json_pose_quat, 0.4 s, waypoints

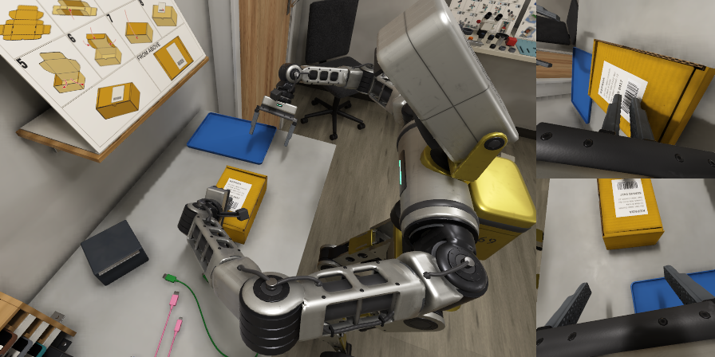R 460 -228 135, 14 57 -81, 98 1 18, 110. L 511 40 94, -3 -74 -67, 2 67 -74, 14. Base. Camera 301 491 770, 14 -64 -75, -96 -26 5
{"right": {"position": [0.460, -0.228, 0.135], "rotation": [0.154, -0.649, -0.695, -0.270], "gripper": 0.110}, "left": {"position": [0.511, 0.040, 0.094], "rotation": [0.009, -0.017, -0.914, 0.406], "gripper": 0.014}, "base": [0.000, 0.000, 0.000]}

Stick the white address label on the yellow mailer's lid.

{"right": {"position": [0.460, -0.229, 0.135]}, "left": {"position": [0.512, 0.040, 0.096], "rotation": [0.007, -0.019, -0.913, 0.407]}}
